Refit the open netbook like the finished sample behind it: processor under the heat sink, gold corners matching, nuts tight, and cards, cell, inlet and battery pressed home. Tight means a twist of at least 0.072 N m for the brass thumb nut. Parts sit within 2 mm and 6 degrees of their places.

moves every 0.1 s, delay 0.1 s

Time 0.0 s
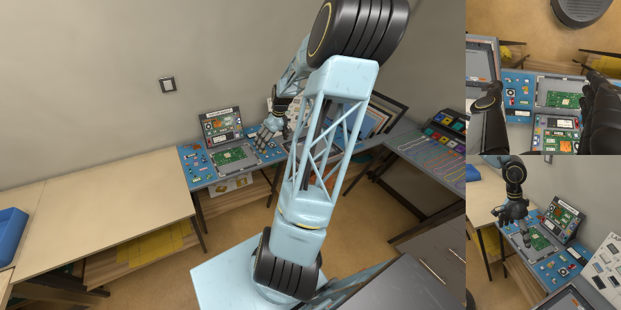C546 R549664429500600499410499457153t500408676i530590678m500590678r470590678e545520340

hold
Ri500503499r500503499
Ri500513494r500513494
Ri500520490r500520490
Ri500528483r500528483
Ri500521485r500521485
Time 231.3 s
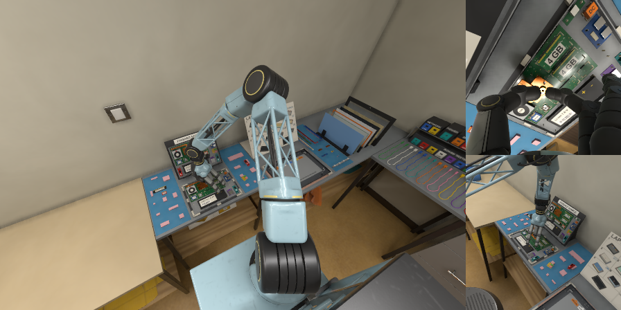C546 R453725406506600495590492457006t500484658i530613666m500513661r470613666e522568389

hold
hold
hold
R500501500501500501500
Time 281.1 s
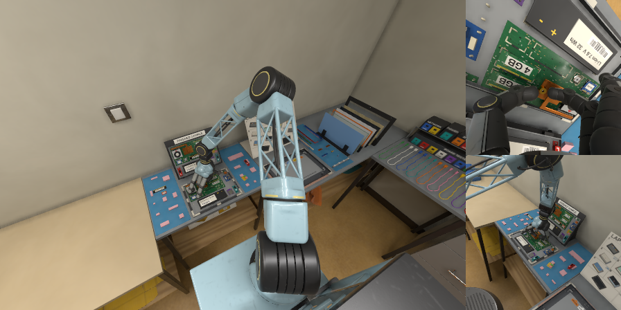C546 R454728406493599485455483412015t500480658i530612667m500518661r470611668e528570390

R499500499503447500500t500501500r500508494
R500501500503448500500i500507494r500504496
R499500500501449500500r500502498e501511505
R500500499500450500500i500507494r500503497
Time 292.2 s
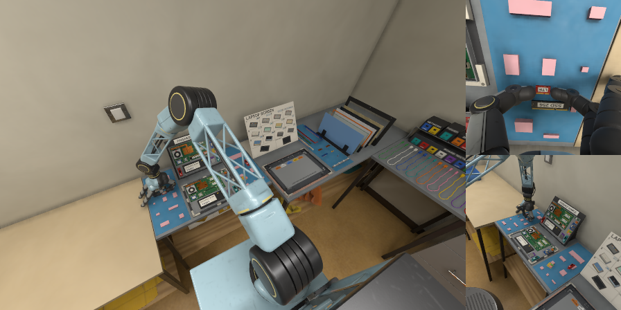C546 R392732392500600499412500452024t500475658i530622660m500522660r470624657e464574373

Rt500503500m500495500
Rt500499499i500502498m500497498r500498502
Ri500500499r500496504
Ri500499500r500495504
Rm500499499r500494505
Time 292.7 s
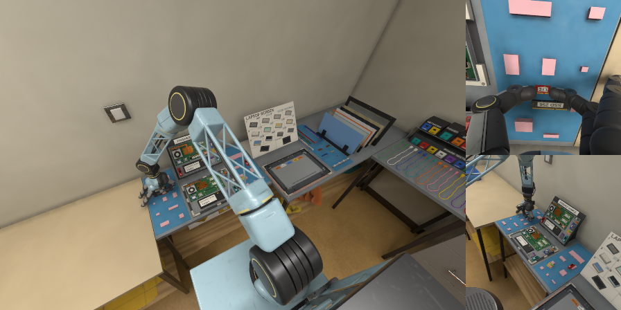C546 R392732392500600499412500452020t500476658i530620661m500519660r470623658e464574373

Rt500502499i500502498m500498500r500495504
hold
hold
R500499500r500499501
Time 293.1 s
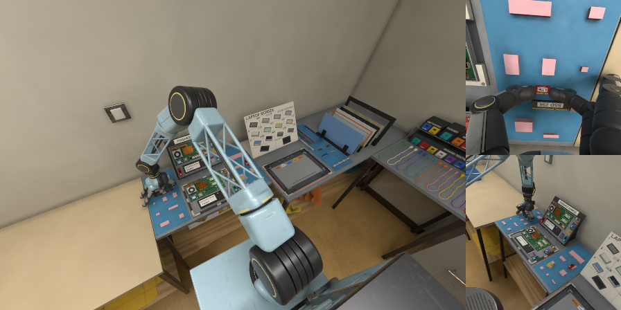C546 R392732392500600499412500452021t500476658i530615665m500519660r470617663e464574373

R500497500
R500493500
R501490500
R505486501
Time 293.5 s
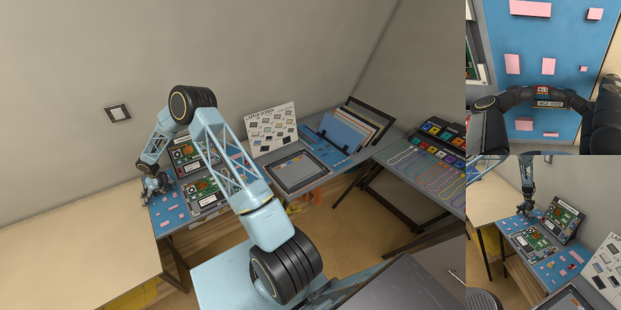C546 R392731392500600499412500452020t500476658i530615665m500519661r470616664e464573373

R511483502
R524488503500501501500
R536495505499501501500
R545499507
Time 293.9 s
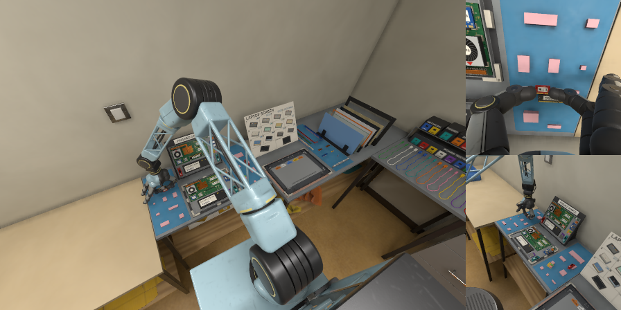C546 R398725393500600500412499453020t500476658i530615665m500519661r470616664e469567372

R550500508499500501500
R552500507
R553500507499500501500
R552500507
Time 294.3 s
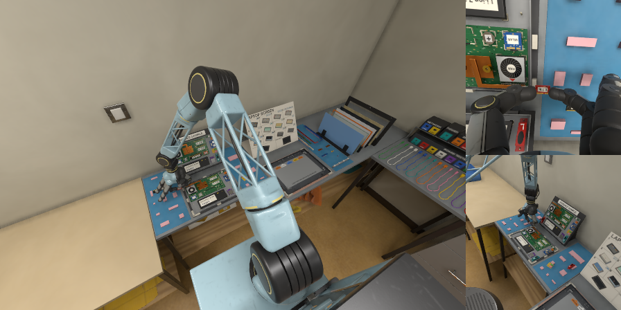C546 R418725396498600499412497453020t500476658i530615665m500519661r470616664e482560375

R552500508499501501500
R552500508
R553500507499500501500e540493506
R553500507e542494506
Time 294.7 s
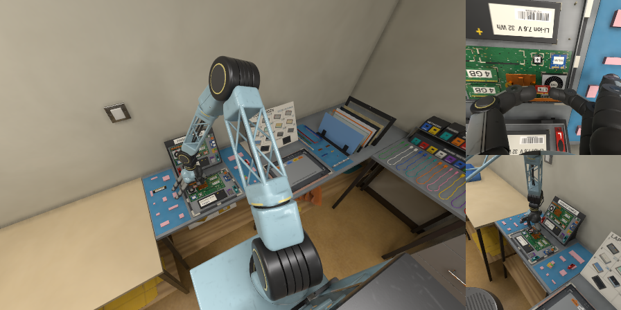C546 R441725399496600498412495453020t500476658i530615665m500519661r470616664e497555377

R552500508e539494504
R549500507499500500500e537495503
R545500506
R538502505499501501500
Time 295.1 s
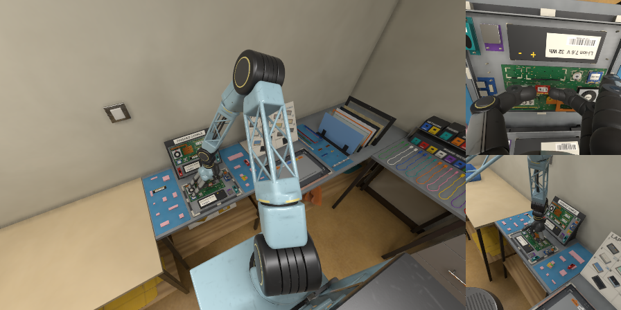C546 R464725402495600497412494453020t500476658i530615665m500519661r470616664e515553379

R528505504
R516508503
R507509501
R502506500
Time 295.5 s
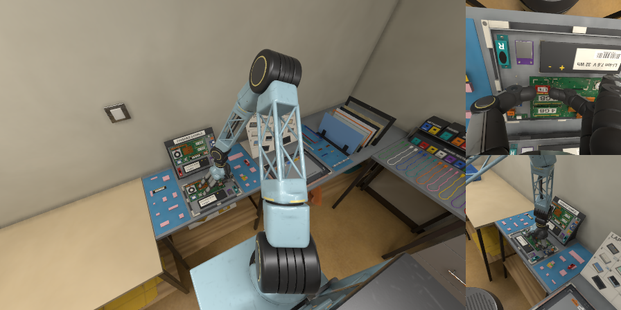C546 R476727404493600496412492454020t500476658i530615665m500519661r470616664e525554380

hold
R500500500
hold
hold
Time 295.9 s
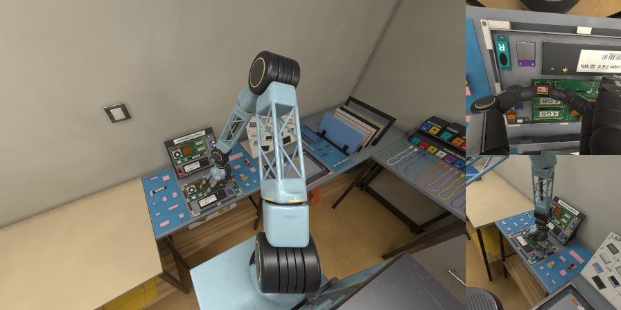C546 R477728404494600496412492454020t500476658i530615665m500519661r470616664e524555381

R499502500
R499505500501499500500
R499506500
R500505500500500500500
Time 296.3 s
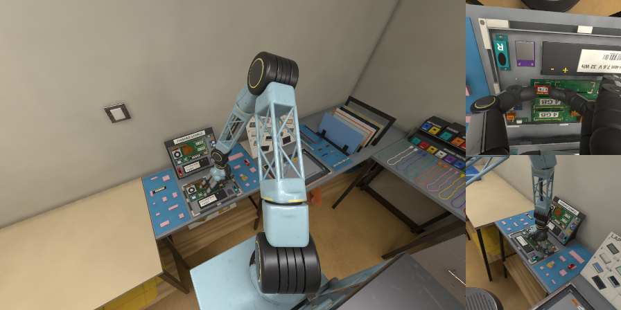C546 R476730404494600496412493453020t500476658i530615665m500519661r470616664e523555381

hold
hold
hold
Rt500501500i500503498m500499499
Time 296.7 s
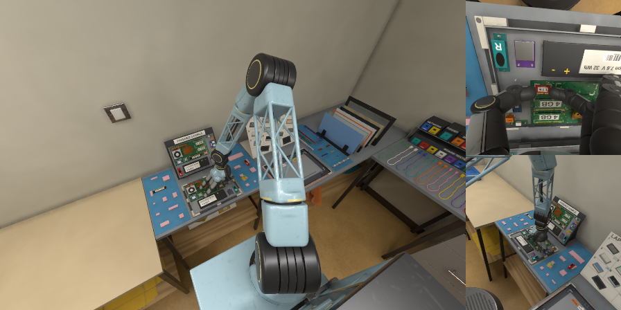C546 R477731404494600496412493453020t500476658i530615665m500519661r470616664e522556382

Rt500501500i500501500m500500501
R500499500t500499500m500501500
hold
Rt500497500i500502498m500504499r500502498
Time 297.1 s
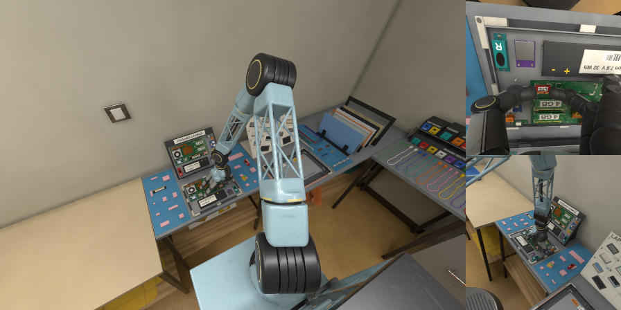C546 R477731404494600496412493453021t500476658i530615665m500520661r470616664e522556381

Rt500498500i500506495r500505496
Rt500499500i500507494r500507494
Ri500507495m500501500r500506495
Rt500501500i500505496
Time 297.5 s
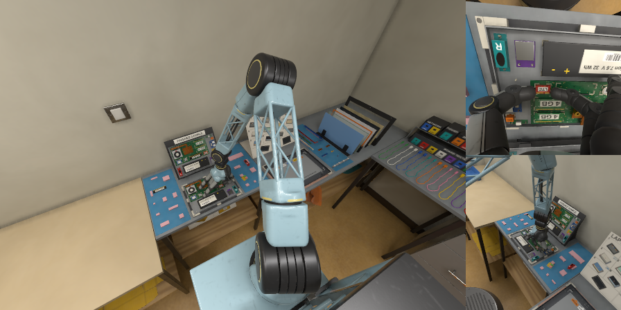C546 R477731404494600496412493453026t500474658i530620660m500523660r470621660e522556381

Rr500502498
R500499499
R500497499r500501499
R500496500r500501499
R500497501
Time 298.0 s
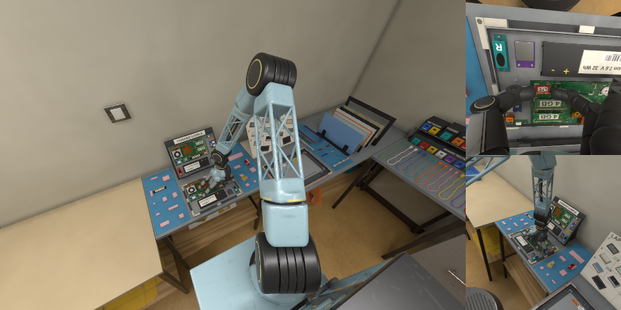C546 R477730403494600496412493453026t500475658i530625657m500523660r470624658e522555381

R500498500
hold
hold
hold
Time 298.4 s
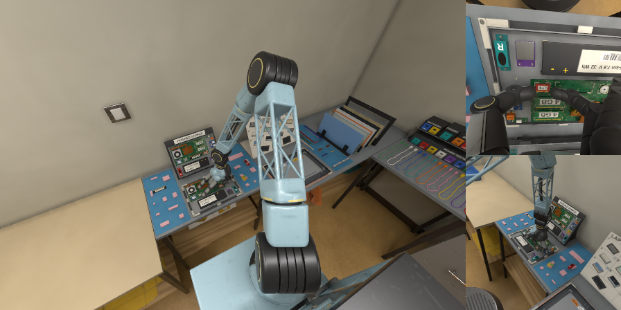C546 R477729404494600496412493453026t500475658i530625657m500523660r470624657e523555381

Rt500503500m500496500
Rt500505500m500495500
R500501500501500499500m500495500
Rt500504500m500495500
R499501499500500499500t500503500m500495500
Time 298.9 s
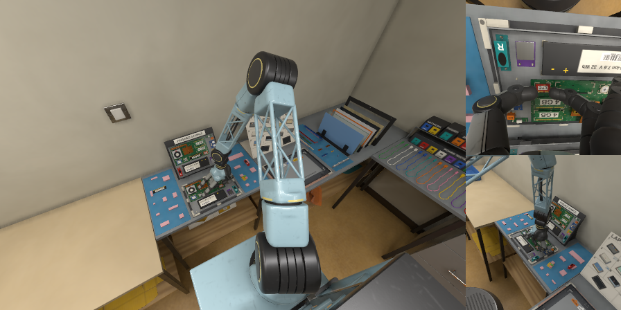C546 R476729403494600497412493453018t500479658i530625657m500519660r470624657e522555380

Rt500503500m500495500
R500501500500500499500t500503500m500495500
Rt500504500m500495500
R499501500t500504500m500495500
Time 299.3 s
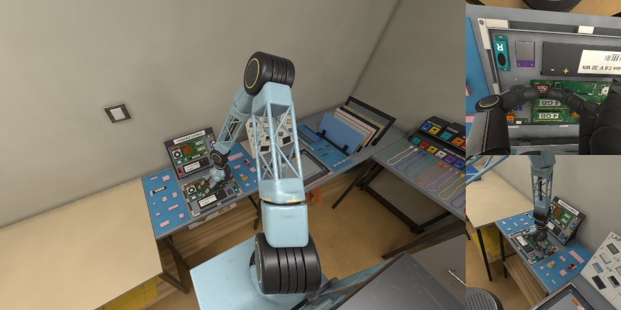C546 R476730403496600497412495453009t500482658i530624657m500514660r470624657e520555380

R500503500t500504500m500494500
R500505500t500505500
R500506500t500505500
R499509499t500504500
